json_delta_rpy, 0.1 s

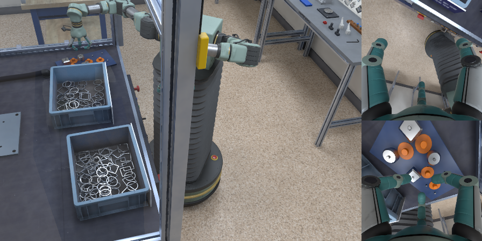R 16 -687 123, 0 0 -100, -94 35 0, 45, tips 0 -32 135, 26 15 134, -26 15 134. L 481 108 378, 0 0 -100, 0 -100 0, 142, tips 0 82 147, 71 -41 147, -71 -41 147. Base. Camera 1617 515 1363, -69 -23 -68, -36 93 5

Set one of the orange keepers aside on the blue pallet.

{"right": {"position": {"x": -5.9, "y": 5.4, "z": -8.7}, "rotation": {"roll": 0.0, "pitch": 0.0, "yaw": -3.1}, "grip": 0.22}}
